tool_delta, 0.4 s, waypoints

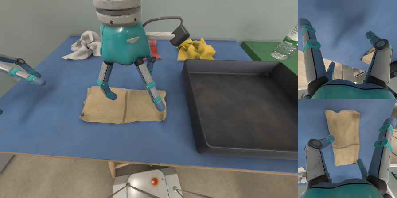R -39 182 187, 1 100 -1, -75 0 -66, 83, tips 0 -48 123, 93 0 112, 0 48 123, -95 0 110. L -329 210 194, 25 97 -3, 9 1 100, 109, tips 0 61 123, 93 0 112, 0 -61 123, -95 0 109. Base. Head -9 52. Camera 278, 0 79 62, 100 0 0

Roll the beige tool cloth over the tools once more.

R471506502500500451501t500500500i504500496m500500500r498500498 L520513506502485449501t500500500i503500497m500500500r499500500 B500500500
